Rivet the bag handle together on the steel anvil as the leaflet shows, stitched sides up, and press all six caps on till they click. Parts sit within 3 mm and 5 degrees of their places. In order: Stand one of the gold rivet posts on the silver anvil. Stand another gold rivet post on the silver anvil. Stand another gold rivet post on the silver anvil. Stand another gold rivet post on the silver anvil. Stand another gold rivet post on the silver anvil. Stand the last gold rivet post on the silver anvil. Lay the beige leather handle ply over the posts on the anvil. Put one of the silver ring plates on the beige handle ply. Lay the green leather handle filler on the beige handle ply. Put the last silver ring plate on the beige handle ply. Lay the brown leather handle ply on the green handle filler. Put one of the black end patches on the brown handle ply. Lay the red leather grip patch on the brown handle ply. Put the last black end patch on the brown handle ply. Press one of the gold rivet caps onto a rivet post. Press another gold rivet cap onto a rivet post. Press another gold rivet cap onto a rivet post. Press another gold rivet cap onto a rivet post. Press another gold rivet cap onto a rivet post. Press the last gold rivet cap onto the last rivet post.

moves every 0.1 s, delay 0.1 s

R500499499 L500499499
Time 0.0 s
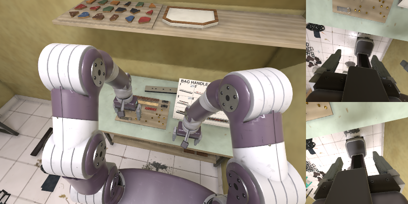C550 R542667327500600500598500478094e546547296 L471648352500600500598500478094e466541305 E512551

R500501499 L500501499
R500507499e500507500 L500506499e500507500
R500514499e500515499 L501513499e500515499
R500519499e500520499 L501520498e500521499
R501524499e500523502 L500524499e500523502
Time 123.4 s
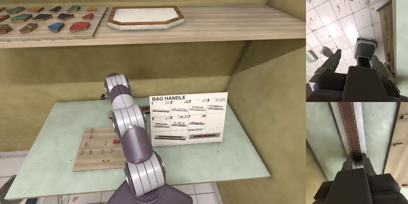C547 R449689408500600500518500402033e468589356 L379652231500600500544500590094e424545214 E436547

R502479487500501500500
R505476472500502500500
R507480458500502500500
R508489448500503500500
R509496444499503500500
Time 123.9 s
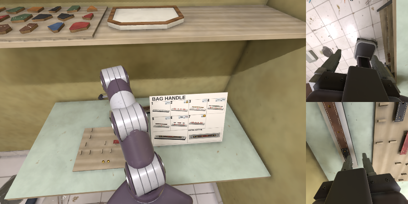C547 R451679393500600502515502401033e469572347 L379652231500600500544501590094e424545214 E436547

R510499444499503499500
R510501445499503499500
R509504445499503500500e498482481 Le500501500
R509508448499503500500
R508512456
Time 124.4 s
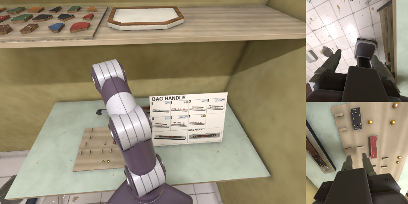C547 R455681367500600501510501401033e470563337 L379653231500600500544501590094e424546214 E436547

R506513467499502500500
R504509477
R503505486
hold
hold
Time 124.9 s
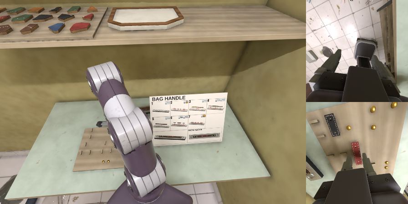C547 R457686354500600501508501400033e468562333 L379653231500600500544500590094e424546214 E436547

hold
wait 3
R501500500
hold
R501499499
hold
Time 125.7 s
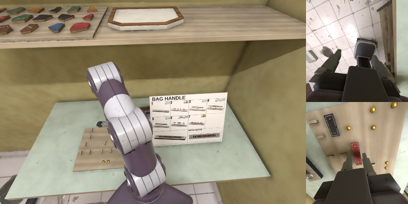C547 R457686354500600500508500400033e468563334 L379653231500600500544500590094e424546214 E436547

R501500499
R500504500
R499507500
R499509500
R500509499
R501507499
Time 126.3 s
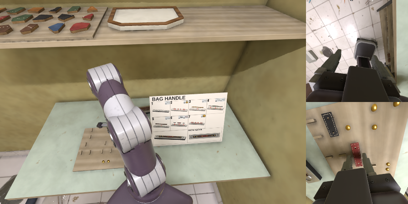C547 R456689354500600500508500400033e467565335 L379653231500600500544500590094e424546214 E436547

R501504499
R501502500
hold
hold
R500499499500500500497
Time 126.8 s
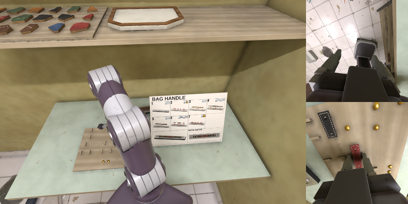C547 R456692354500600500508500400033e466567336 L379653231500600500544500590094e424546214 E436547

hold
R500499499500500500497
hold
R501499500500500500497
hold
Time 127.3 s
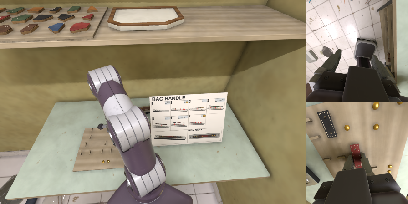C547 R456692354500600500508500400027e466567336 L379653231500600500544500590094e424546214 E436547

R501499499501500500497
hold
R500499499500501500497
hold
R501499500500500500500
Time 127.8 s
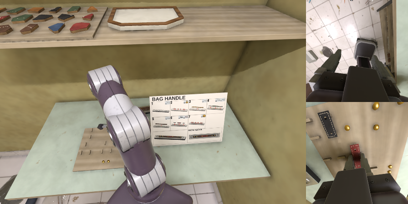C546 R456692354500600501507501400023e466567336 L379653231500600500544500590094e424546214 E436547

hold
hold
R500491499
R501482502
R505474514500499500500
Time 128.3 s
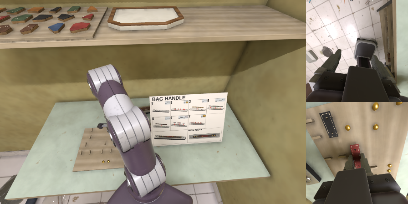C547 R456689354500600501507501400023e466566335 L379653231500600500544500590094e424546214 E436547

R510472527
R513479539500498500500
R515490546500498500500
R516497550500497500500
R517499551500497500500
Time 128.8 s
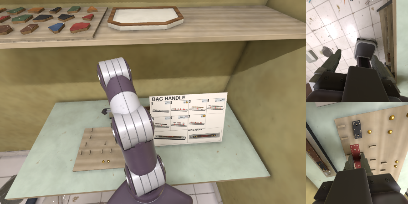C546 R462680372499600500510501401023e474561338 L379653231500600500544500590094e424546214 E436547

R517499550500498500500
R517500549501498500500
R517504549501498500500
R516508547501498500500
R514511542501498500500
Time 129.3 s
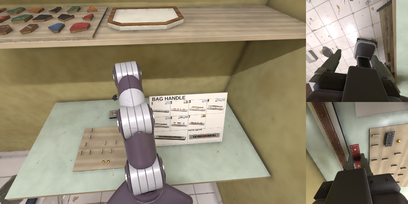C547 R471681399499600499515500401023e480571350 L379653231500600500544500590094e424546214 E436547

R511513533501498500500
R508511523
R506507515502499500500
R503503506
hold
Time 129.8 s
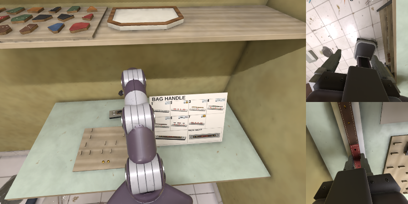C547 R476686412499600500517500401023e483584359 L379653231500600500544500590094e424546214 E436547

hold
hold
hold
R500500500
R500501500
R500503499
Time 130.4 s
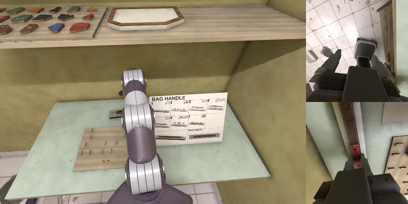C547 R476687413499600501517501402023e483585359 L379653231500600500544500590094e424546214 E436547

R501503498
R501503498
R500503499
R500503499
hold
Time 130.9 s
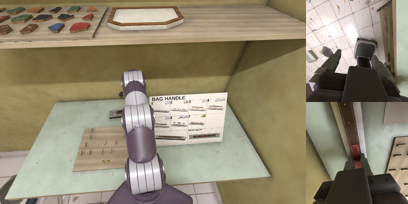C547 R476689413499600501517501402023e483587360 L379653231500600500544500590094e424546214 E436547

hold
R501500499500500500510
hold
hold
hold
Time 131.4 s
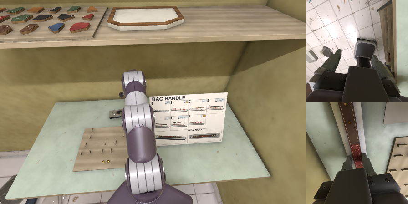C547 R476689413499600501517501402033e483587360 L379653231500600500544500590094e424546214 E436547

R500493497
R499485496
R498478486500501500500
R497476470500502500500
R497481454499503500500
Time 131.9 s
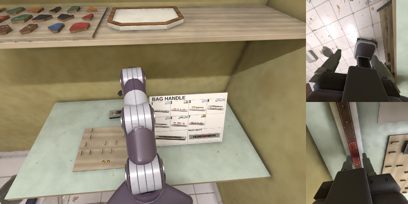C547 R475683409499600501516501401033e483582357 L379653231500600499544501590094e424546213 E436547

R499489445499504499500
R503498443499504499500
R508503443499504500500
R511508447499503500500
R513512455499503499500
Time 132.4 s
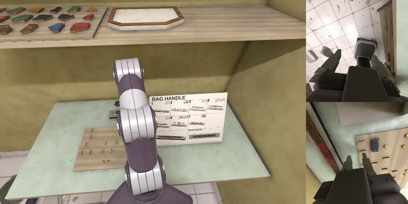C547 R476681379500600501510501400033e483564343 L379653231500600500544501590094e424546214 E436547

R512513465
R509510476499502500500
R506505486
R503501494
hold
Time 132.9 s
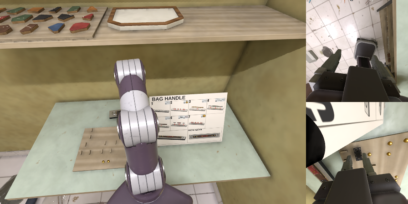C547 R480686368500600500507500400033e484564342 L379653231500600500544500590094e423546214 E436547

hold
R500504498
R500508497
R500510497
R500509498
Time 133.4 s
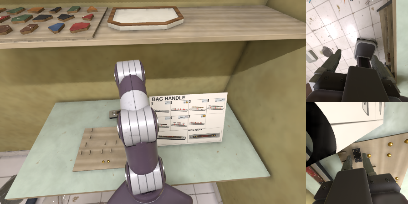C547 R480688367500600500507500400033e484565343 L379653231500600500544500590094e424546214 E436547

R501507499
R501505499
hold
R500500499501499500500
hold
